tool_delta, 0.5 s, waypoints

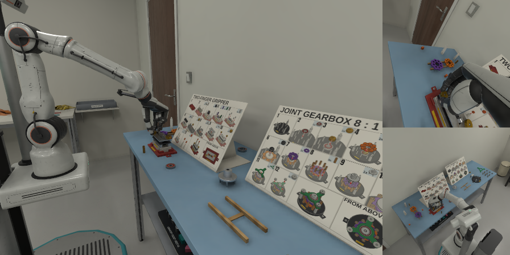R -200 296 1030, -1 100 0, 45 0 89, 13, tips 21 52 176, 34 86 177, 9 86 177, -14 61 79, -31 60 72. Base. Camera 387, 0 26 96, 100 1 0

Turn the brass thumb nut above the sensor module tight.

R499501500500499500504t500497500i500503500m500503500r500500500l501499501 B500500500
